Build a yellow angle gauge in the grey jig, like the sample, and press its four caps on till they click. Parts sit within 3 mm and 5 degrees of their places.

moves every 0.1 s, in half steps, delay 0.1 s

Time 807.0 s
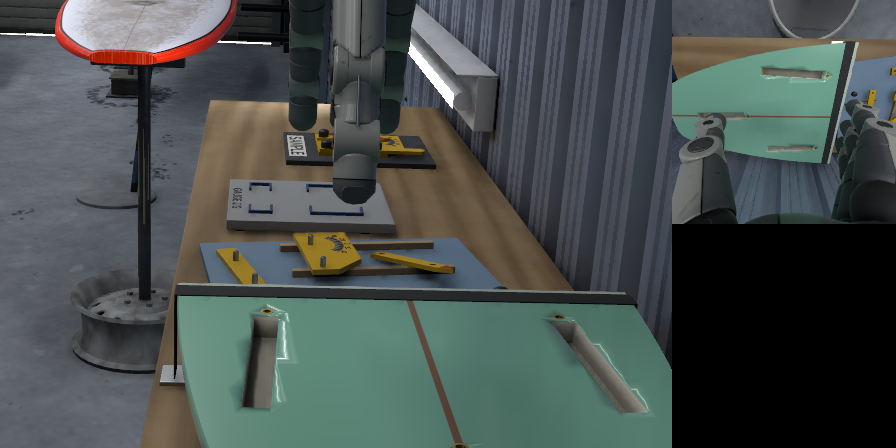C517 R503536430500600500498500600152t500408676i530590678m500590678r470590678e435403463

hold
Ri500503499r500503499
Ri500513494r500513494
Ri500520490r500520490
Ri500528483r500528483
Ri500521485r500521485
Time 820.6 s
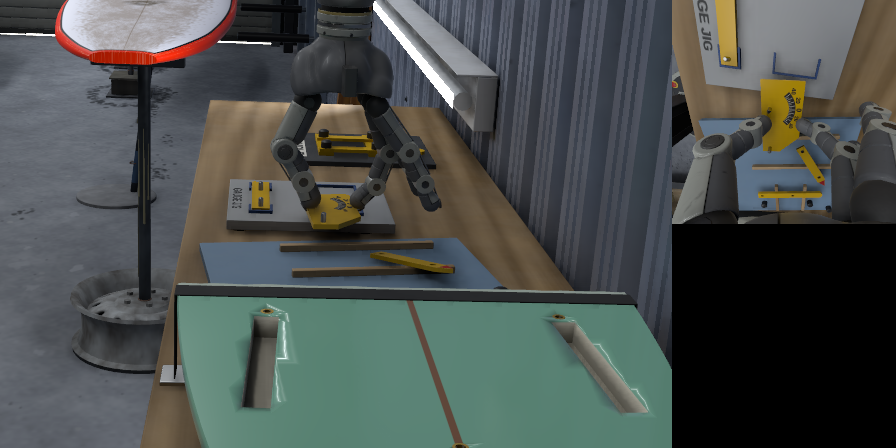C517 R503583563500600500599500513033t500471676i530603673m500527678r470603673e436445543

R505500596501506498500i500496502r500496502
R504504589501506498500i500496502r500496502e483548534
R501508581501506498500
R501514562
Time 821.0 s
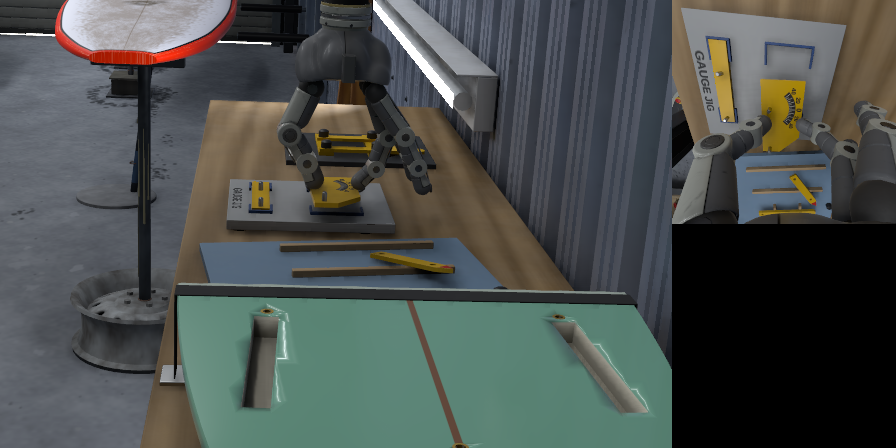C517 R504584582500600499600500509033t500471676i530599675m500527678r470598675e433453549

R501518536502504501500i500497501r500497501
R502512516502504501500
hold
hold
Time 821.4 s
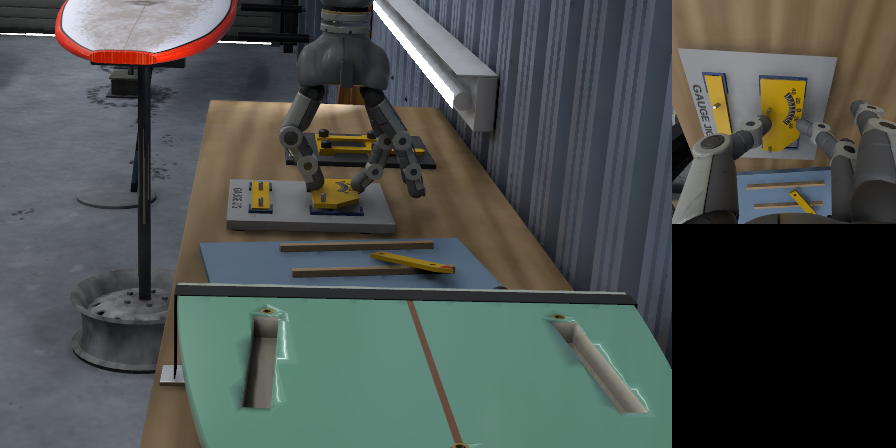C517 R504587589500600499600500506033t500471676i530595676m500527678r470595676e433460552

hold
hold
hold
hold
R501500498503500499500
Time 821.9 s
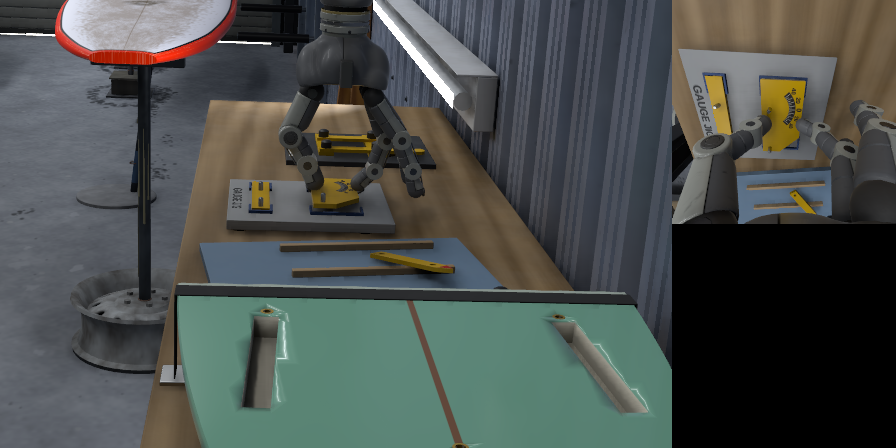C517 R504587589500600500600500506033t500471676i530595676m500527678r470595676e433460552

R501502498
R501502498
R501504498
R500504500
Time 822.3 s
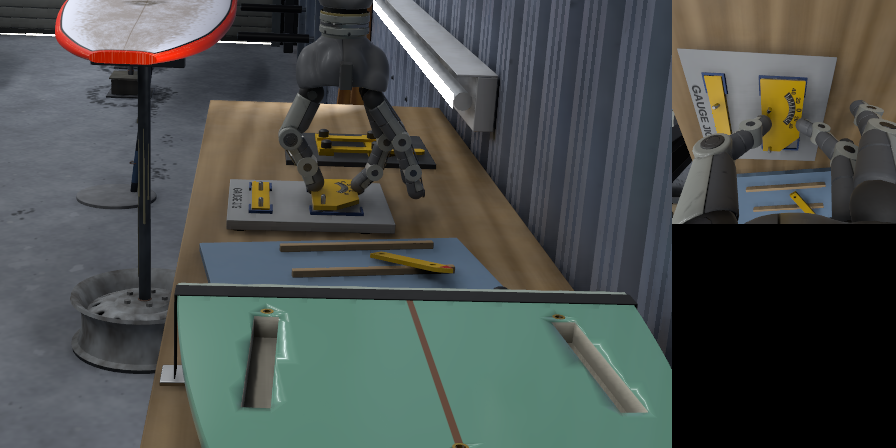C517 R504587589501600501600499506033t500471676i530595676m500527678r470595676e433460551

R500504500
R498506499
hold
hold
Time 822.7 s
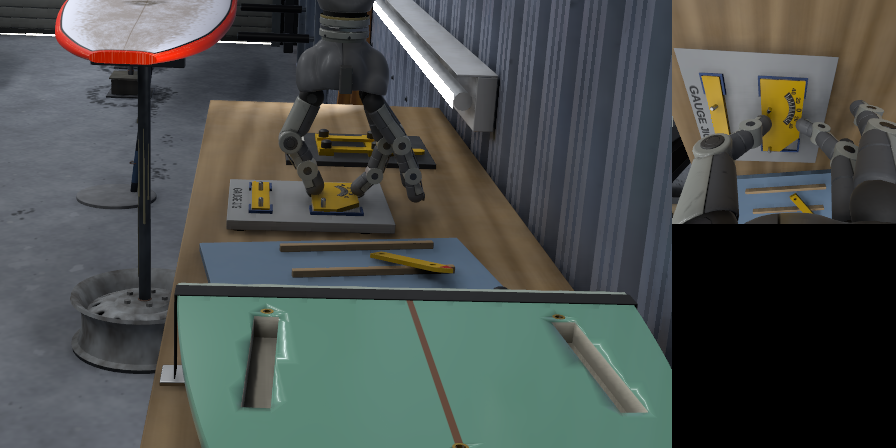C517 R504588589501600501600499506033t500471676i530595676m500527678r470595676e433460551

hold
Rt500507498i500503499m500489497r500503499
Rt500502499i500514492m500496498r500514492
Rt500497499i500524485m500503499r500524485
Rt500495500i500521486m500506500r500521486
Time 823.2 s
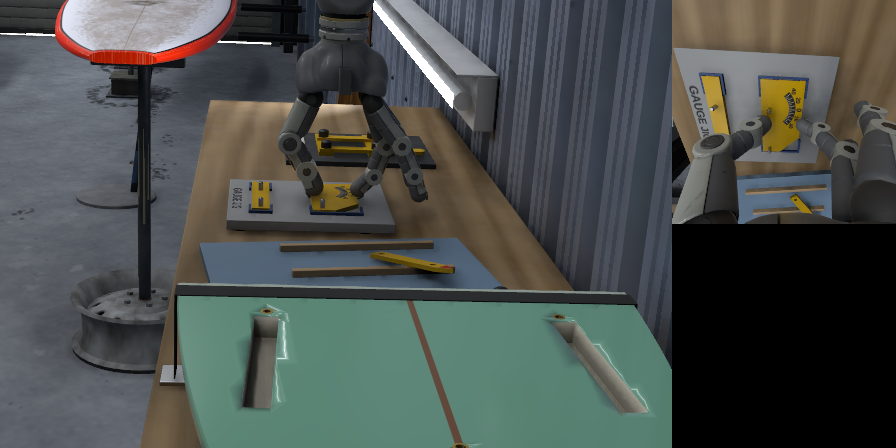C517 R504588589501600501600499506033t500471676i530603672m500527678r470603672e433460551

Rt500494500i500514490m500507500r500514490
Rt500496500i500509493m500504500r500509493
hold
hold
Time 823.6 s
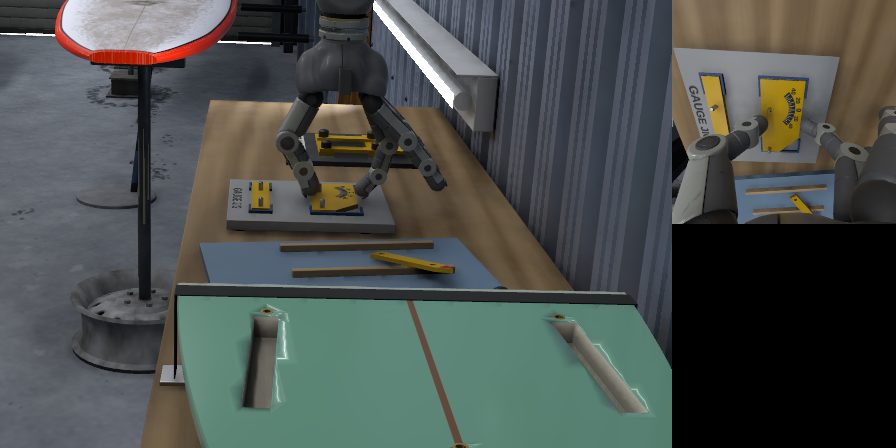C517 R504588589501600501600499506044t500465676i530624657m500533678r470624657e433460551

hold
hold
R502484496t500508500m500492500
R503470493500498500500t500512500m500489500
R509468475497490501500t500512500m500489500
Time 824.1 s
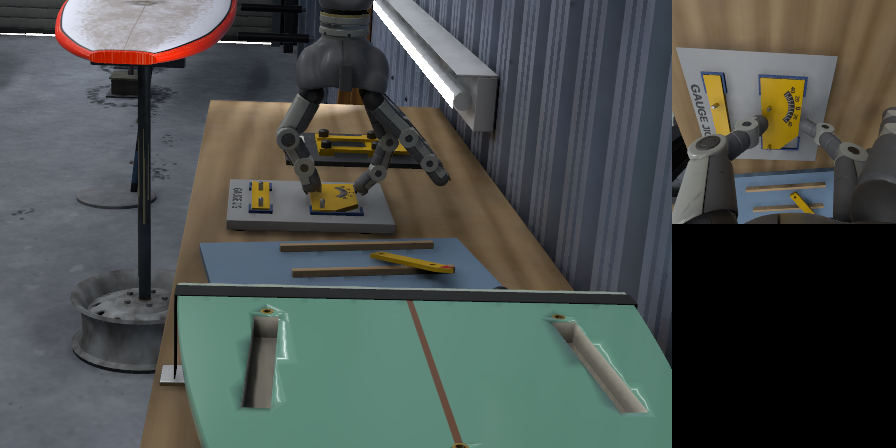C517 R504586588501600501600499506037t500468676i530624657m500529678r470624657e433459551

R517476453495482502500t500512500m500488500
R522486436495478502500t500502499m500496499
R525492426495474502500t500511496i500496504m500483493r500496504
R528496418494472504500t500504500i500501500m500496500r500501500
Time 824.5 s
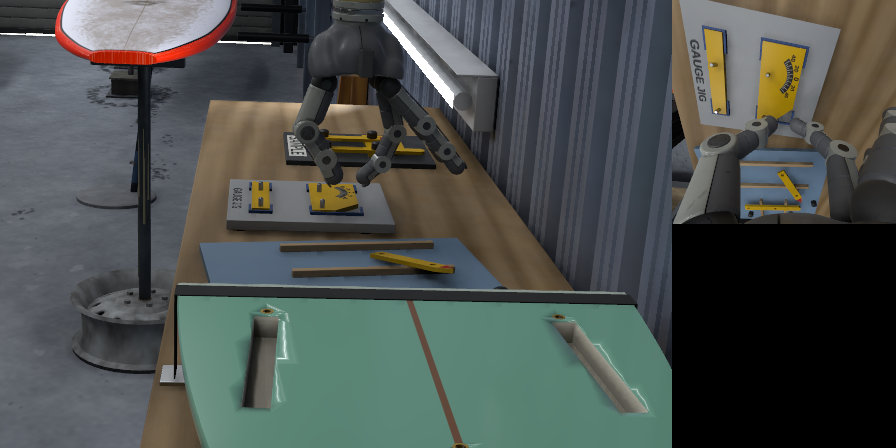C517 R509582575500600497597501523012t500480675i530624658m500515676r470624658e437452546

R531498413495472502500t500502501m500500502e529484474
R532500409493474501500t500500502m500503504
R530498410493474501500t500505498i500499500m500492497r500499500
R530500410493472501500t500517493i500496503m500474487r500497503
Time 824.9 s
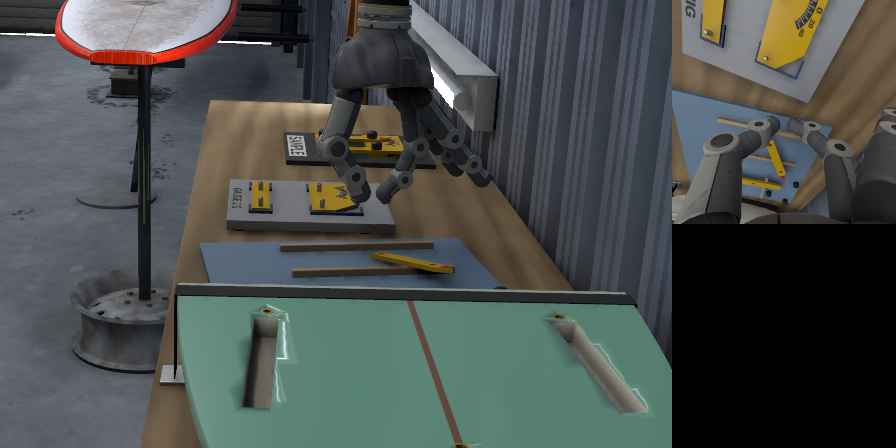C517 R515581558500600493591503541008t500483675i530624658m500514678r470624658e442449541

R531502413493474501500t500502500i500501499m500496499r500501499
R528504418494474499500t500502500i500499501m500498500r500498502
R524506427494474499500t500497502i500503497m500508503r500504496
R518512446494480499500i500505496
